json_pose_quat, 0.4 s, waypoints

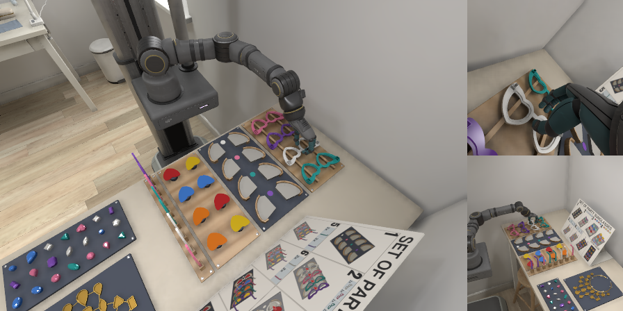R 572 284 862, 2 0 -100, 100 9 2, 23, tips 13 23 104, 20 58 105, 5 59 105. Base. Camera 830 -128 1434, -50 29 -82, 52 85 -2
{"arm": {"position": [0.572, 0.284, 0.862], "rotation": [0.006, 0.675, 0.737, 0.007], "gripper": 0.023, "thumb": [0.013, 0.023, 0.104], "index": [0.020, 0.058, 0.105], "middle": [0.005, 0.059, 0.105]}, "base": [0.000, 0.000, 0.000]}

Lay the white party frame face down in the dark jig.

{"arm": {"position": [0.572, 0.284, 0.855], "gripper": 0.026, "thumb": [0.013, 0.020, 0.105], "index": [0.020, 0.059, 0.105], "middle": [0.005, 0.059, 0.106]}}
